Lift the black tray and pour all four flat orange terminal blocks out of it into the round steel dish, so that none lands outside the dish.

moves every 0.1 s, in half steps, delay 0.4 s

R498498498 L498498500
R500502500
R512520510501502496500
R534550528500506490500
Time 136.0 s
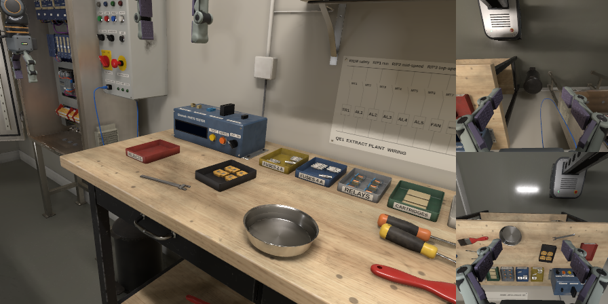C520 R480500374500600500421500562106e437481315 L332539514500600500421500562106e268459469

R558586549501508484500
R577622570504510478500 L498500498
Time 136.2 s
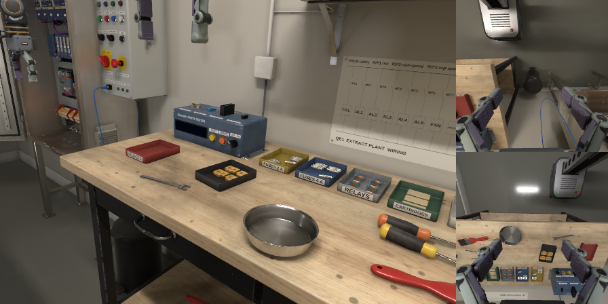C520 R480500374500600500421500562106e437481315 L332539514500600500421500562106e268458469

R583652592509510471500
R580674609516508466500
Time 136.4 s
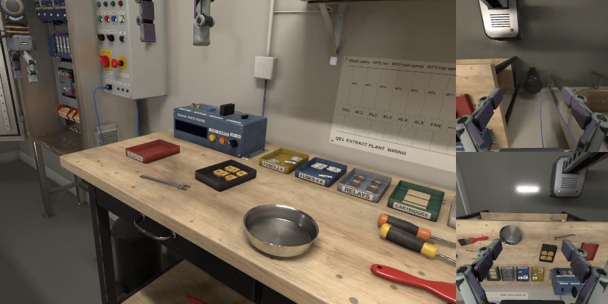C520 R481502375501600500422501562106e438481316 L332539514500600500421500562106e268458469

R566682623525506464500
R544676632533504463500e535648531
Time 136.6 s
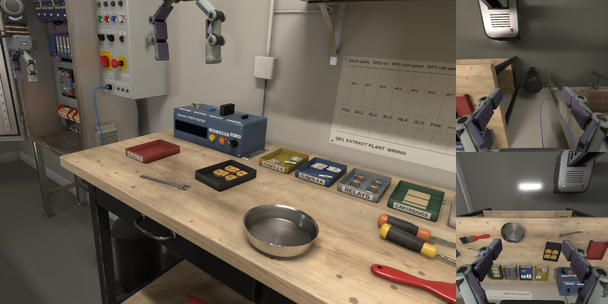C520 R487510379506600500424505564106e441484317 L331539514500600500421500562106e268458469

R521660636541502464500e518652525
R497636632546500469500
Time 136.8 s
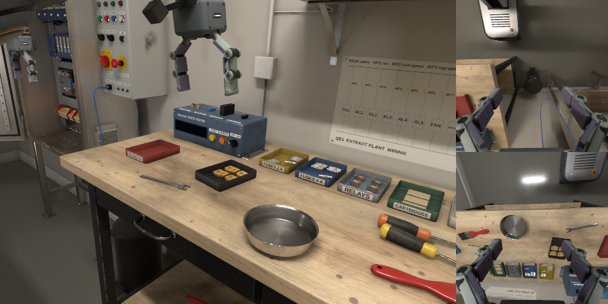C520 R495525388514599502426509567106e446491319 L332539514500600500421500562106e268458469

R479610618547498474500
R471580598542498479500
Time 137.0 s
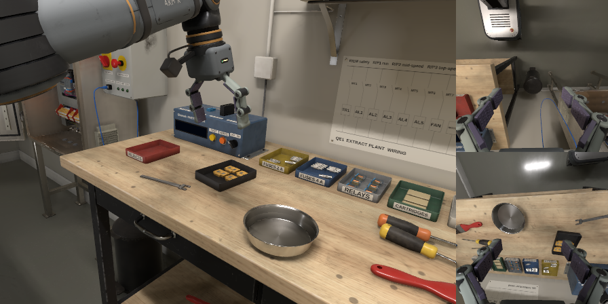C520 R501541398524597508429512569106e451502322 L332539514500600500421500562106e268458469

R469554574535498486500
R475530550526498490500
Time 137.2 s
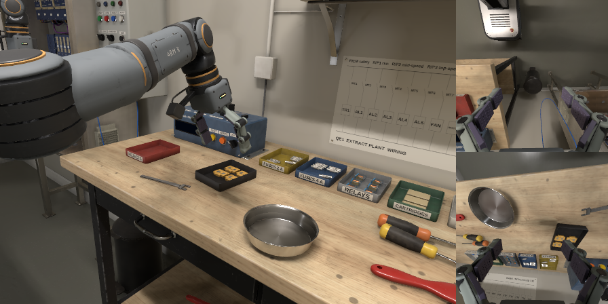C520 R503556410534592519430511571106e453515324 L332539514500600500421500562106e268458469

R485514526
hold
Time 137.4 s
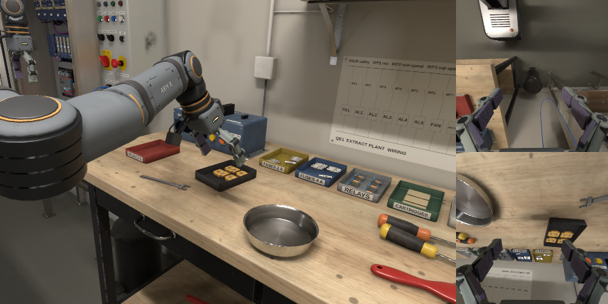C520 R501566420541586531431507572106e452527326 L332539514500600500421500562106e268459469

hold
R496498497502500500500
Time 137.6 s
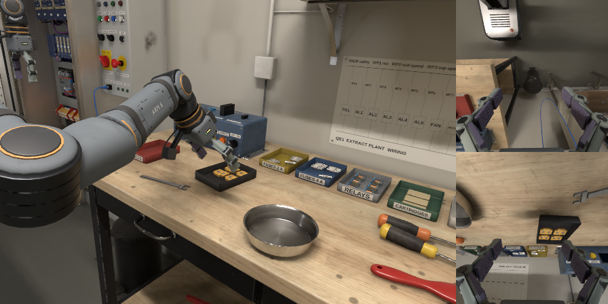C520 R498570427544581540431502572106e450536327 L332539514500600500421500562106e268459469

hold
R496498497500500500460
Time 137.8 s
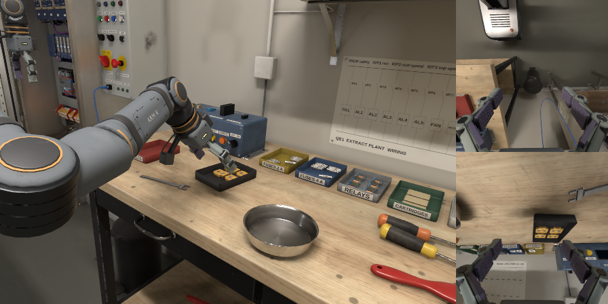C520 R497571429545578543430501572106e449539327 L332539514500600500421500562106e268459469

R504504503500500500460
R510516510500500500460
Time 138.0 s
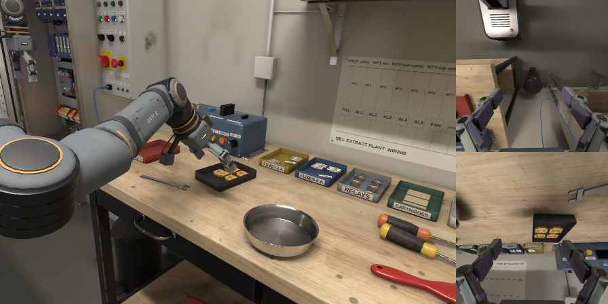C520 R497571429545578543430500572106e448539327 L332539514500600500421500562106e268458469

R517528519
R520538524502500498460
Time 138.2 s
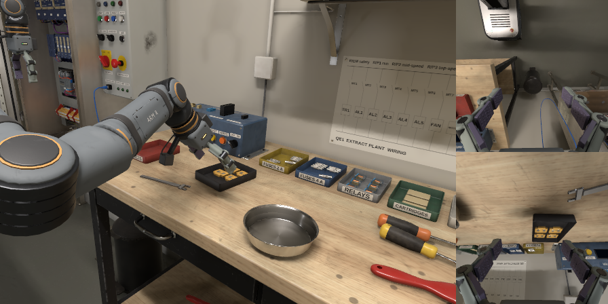C520 R497571429545578544430500572106e449538327 L332539514500600500421500562106e268458469

R520542526502500498460
R520544524500500498463
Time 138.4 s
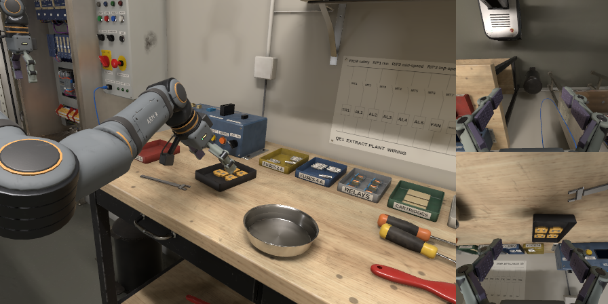C520 R498572429545578544430500572102e448539327 L332539514500600500421500562106e268458469

R517540521
R515538517
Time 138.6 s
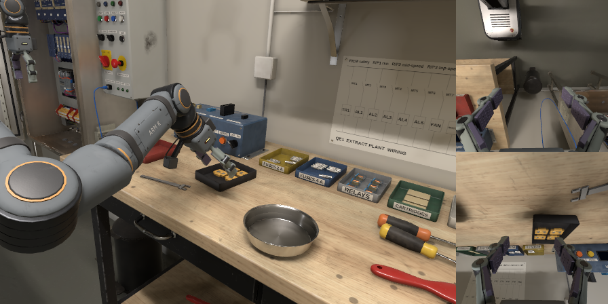C520 R499575431545578544430500572078e446547331 L332539514500600500421500562106e268458469

R510532512
R509524508
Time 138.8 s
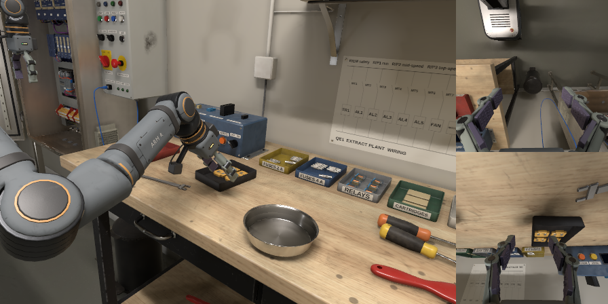C520 R502579434545578544430499571062e444555336 L332539514500600500421500562106e268458469

R504512503
R502504500
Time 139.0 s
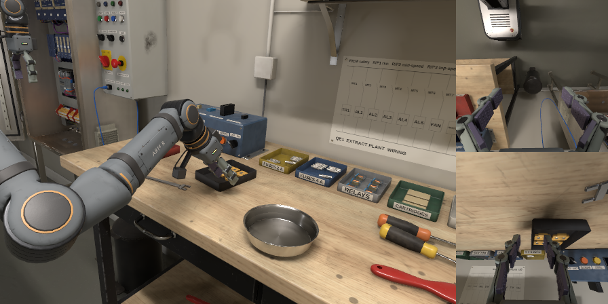C520 R503583436545578544430500571039e441560341 L332539514500600500421500562106e268459469

hold
R498498498500500500466
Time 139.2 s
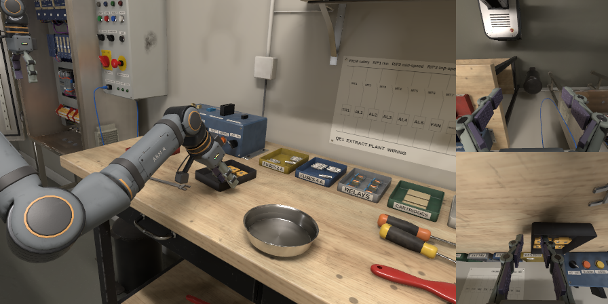C520 R504586437545578544430500571034e439564344 L332539514500600500421500562106e268459469

hold
hold
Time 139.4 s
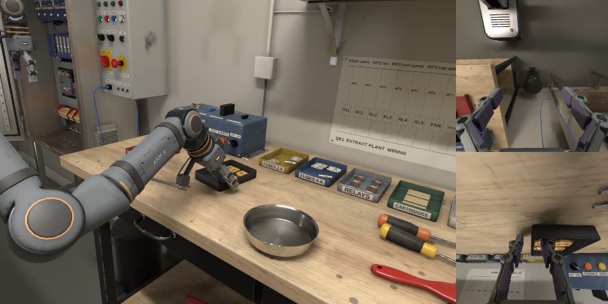C520 R505587437545578544430500571034e438565345 L332539514500600500421500562106e268459469

hold
hold
hold
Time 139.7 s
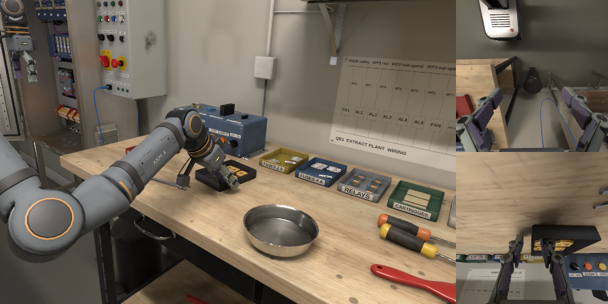C520 R505587437545578544430500572034e438565345 L332539514500600500421500562106e268459469

hold
hold
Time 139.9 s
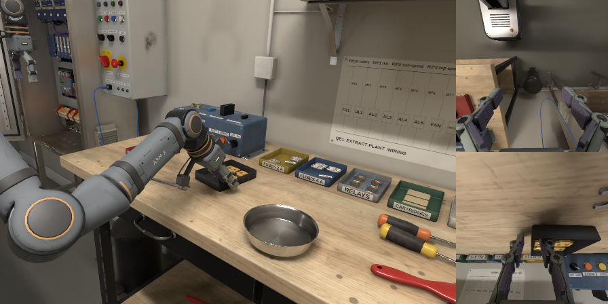C520 R505587437545578544430500571027e438565345 L332539514500600500421500562106e268459469

hold
hold
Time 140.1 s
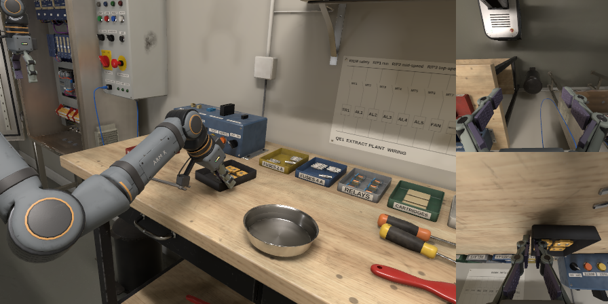C520 R505587437545578544430500571003e438565345 L332539514500600500421500562106e268459469

hold
hold
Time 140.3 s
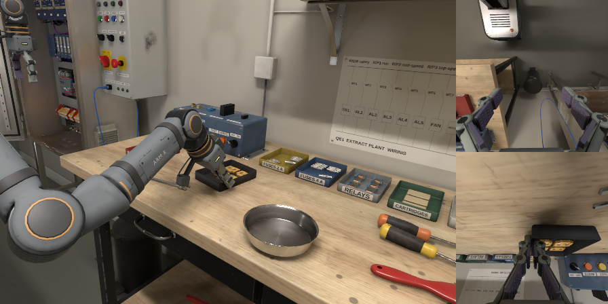C520 R505587437545578544430500572002e438565345 L332539514500600500421500562106e268459469

R498496498
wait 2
R498492498
R498476498
R501456494
R512430480497496504500
R523414461495490507500
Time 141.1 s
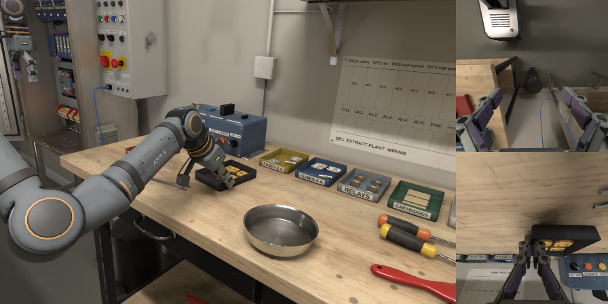C520 R505587437545578544430500571002e438565345 L332539514500600500421500562106e268459469

R542414436488484510500
R553428418486480510500
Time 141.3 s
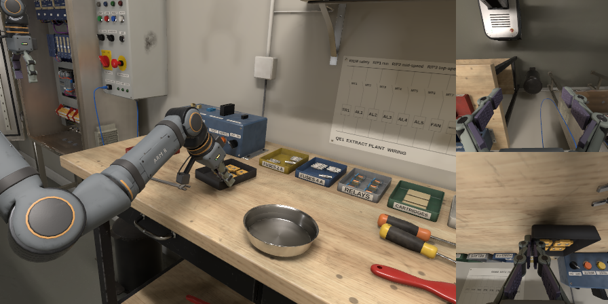C520 R505585437545578544430500571002e439564345 L332539514500600500421500562106e268459469

R562446403482478511500
R563458397480476511500
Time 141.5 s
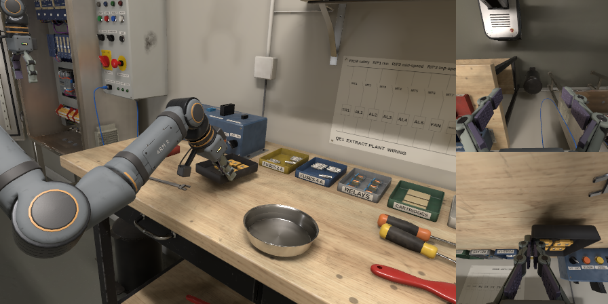C520 R506579436544579544429500571002e441561344 L332539515500600500421500562106e268459469

R561466395480474511500
R557470392478474510500
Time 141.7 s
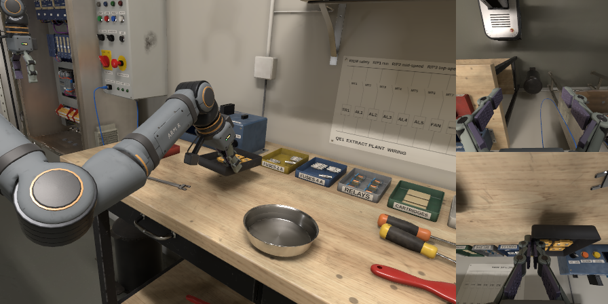C520 R510572430539582543425501567002e447552340 L332539514500600500421500562106e268459469

R554472390478474508500
R550472387476474508500
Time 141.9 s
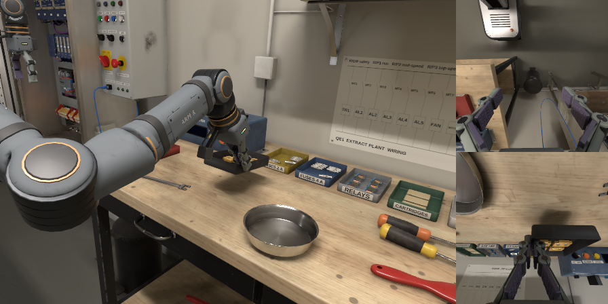C520 R515567421533585541421501561002e451542335 L332539514500600500421500562106e268459469

R546474386475474506500
R542474386475474506500
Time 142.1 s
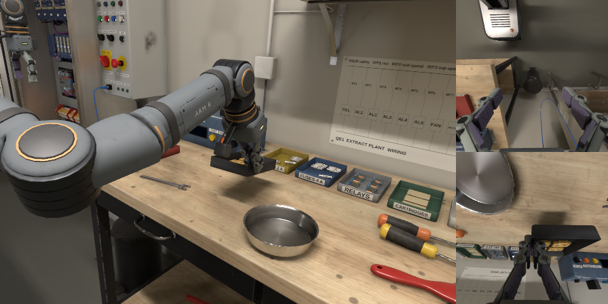C520 R521565412526589538416502554002e453536333 L332539514500600500421500562106e268459469

R538476385473476503500
R537476383473476503500
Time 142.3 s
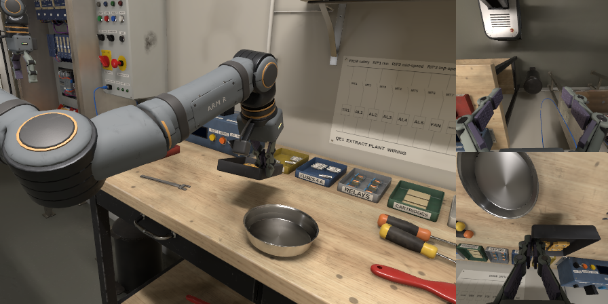C520 R526562402521592534412503547002e454533333 L332539514500600500421500562106e268459469

R533476380473474501500
R529476379473474501500
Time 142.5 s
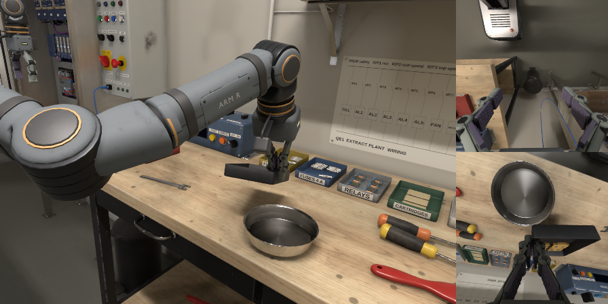C520 R531560392516595528408504539002e455532335 L332539514500600500421500562106e268459469

R527478379474474499500
R525478382474476499500
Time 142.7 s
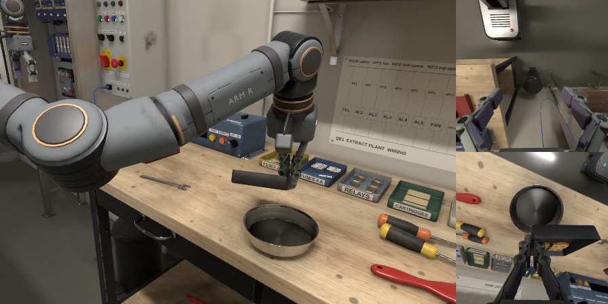C520 R535558382512597523405505531002e457531338 L332539514500600500421500562106e268459469

R519482400476478500500
R513484423480484499500
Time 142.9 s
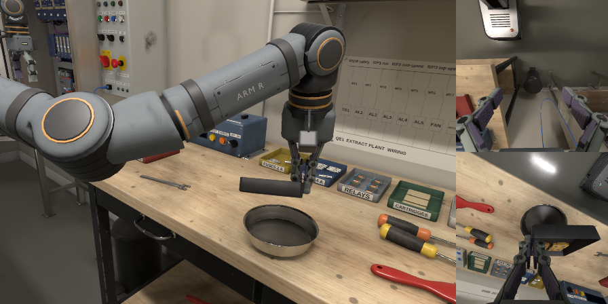C520 R538556371510598516403506523002e458529341 L332539514500600500421500562106e268459469

R506490456
R501494480
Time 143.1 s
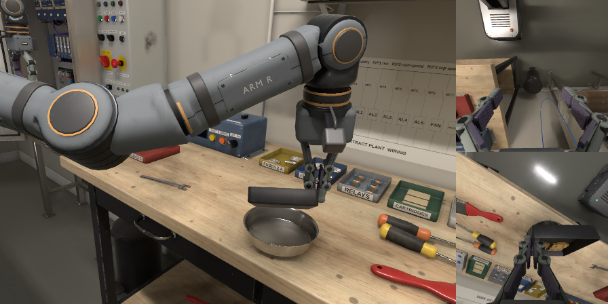C520 R541554360508599510401507514002e460526343 L332539514500600500421500562106e268459469

hold
R496496499498500500500
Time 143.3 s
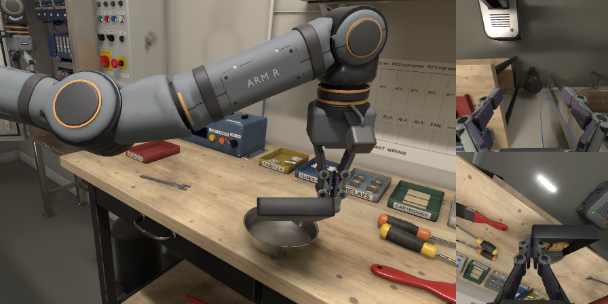C520 R543552351508600504401507507002e461523345 L332539514500600500421500562106e268459469

hold
hold
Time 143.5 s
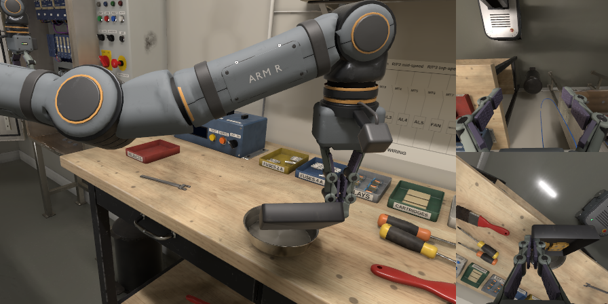C520 R543552347508600501400508504002e461521346 L332539514500600500421500562106e268459469

hold
hold
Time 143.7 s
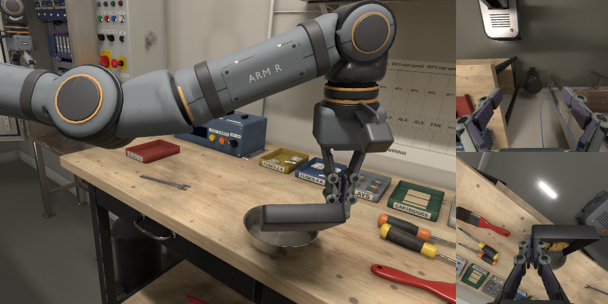C520 R543552347508600500400508504002e461521346 L332539514500600500421500562106e268459469

R494498501
R491498503
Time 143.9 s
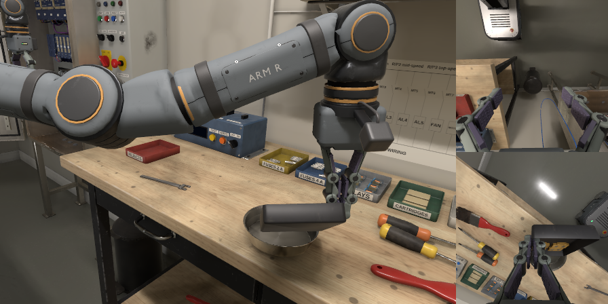C520 R543552347508600500400508504002e461521346 L332539514500600500421500562106e268459469

hold
R494496501
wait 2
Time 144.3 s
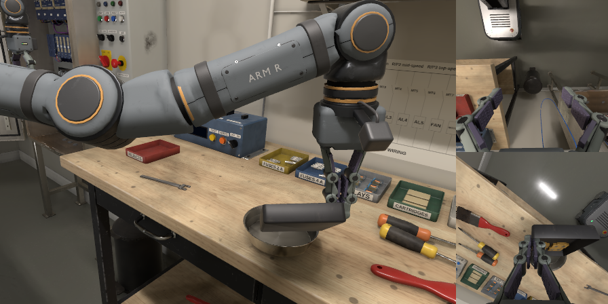C520 R543552347508600500400508504002e461521346 L332539514500600500421500562106e268459469

R501492506494496499500
R505486515486490500500
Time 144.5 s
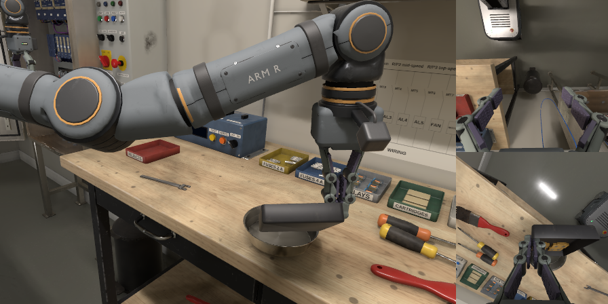C520 R543552348509600500400509504002e461522346 L332539514500600500421500562106e268459469

R513478531474482498500
R517472544462476495500
R517472556455474492500
